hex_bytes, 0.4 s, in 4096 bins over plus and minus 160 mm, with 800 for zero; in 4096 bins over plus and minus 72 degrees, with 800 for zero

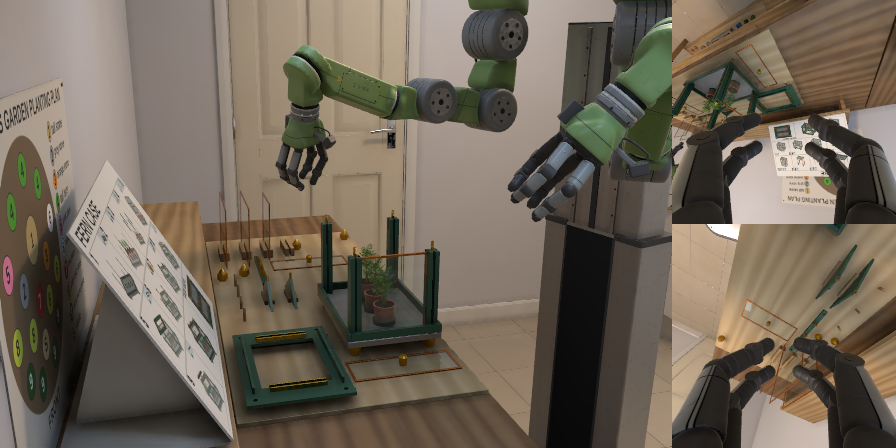R -78 300 1430, -8 95 31, -71 17 -69, 20, tips 18 -18 147, 18 19 147, -18 18 147, -18 -19 147. L 265 214 889, -63 76 12, -19 0 -98, 52, tips 18 34 147, 18 -33 146, -18 -33 146, -18 34 146. Base. Camera 550, 0 27 96, 100 1 0

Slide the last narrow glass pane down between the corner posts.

3F16DCA3F8417739AED748008008008008008008008008008008008007FD7FD801800800800968800800800800800800800800800800800800800800800
